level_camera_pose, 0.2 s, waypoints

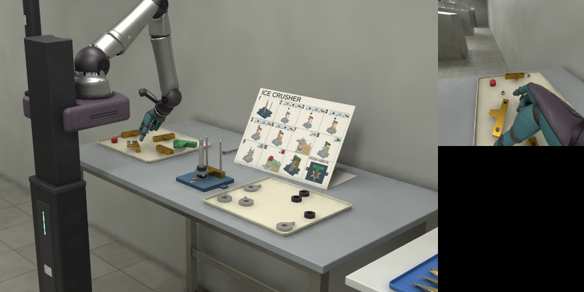R -308 745 2546, -49 87 -7, -15 -1 99, 72, tips 15 -12 123, 15 105 124, 7 44 74, -10 40 66, -21 39 60. Base. Camera 813, 0 30 95, 100 0 0
R423686886451587493485499599072t500500500i500500500m500500500r500500500l500500500 B500500500

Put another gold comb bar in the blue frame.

R417687887453587488475500597072m500500499 B500501500
